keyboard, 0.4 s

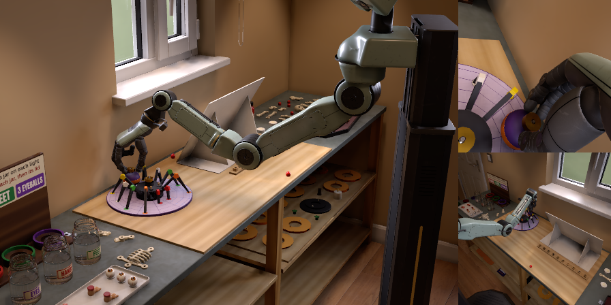R -330 885 2061, 0 100 1, -99 1 -14, 27, tips 19 33 148, 31 79 150, 8 79 150, -13 49 79. Base. Camera 979, 0 37 93, 100 -1 0

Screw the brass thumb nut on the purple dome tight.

> r1 w1 q26 x9 thumb 0 4 0 index -1 -5 0 middle 0 -5 0
